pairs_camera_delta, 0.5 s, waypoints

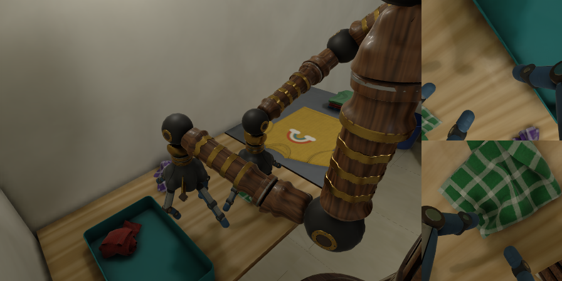R 158 174 998, 8 82 57, 68 37 -63, 57, tips 0 -38 179, 146 0 158, 0 39 179, -145 0 159. L -67 201 873, 7 82 57, -66 46 -59, 85, tips 0 52 179, 146 0 158, 0 -52 179, -146 0 157. Base. Camera 778, -8 -82 -57

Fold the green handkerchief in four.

R: position x=+1 y=+33 z=+17 rotation rx=+0.0 ry=+0.1 rz=+0.3 grip=-18 thumb thumb_x=+0 thumb_y=+10 thumb_z=+0 index index_x=+0 index_y=+0 index_z=-1 middle middle_x=+0 middle_y=-9 middle_z=+0 ring ring_x=-2 ring_y=+0 ring_z=-1 | L: position x=+0 y=+0 z=+0 grip=+1 thumb thumb_x=+0 thumb_y=+1 thumb_z=+1 index index_x=+0 index_y=+0 index_z=+0 middle middle_x=+0 middle_y=+0 middle_z=+0 ring ring_x=+0 ring_y=+0 ring_z=+0 | base forward=+0 left=+0 turn_left=+0.0
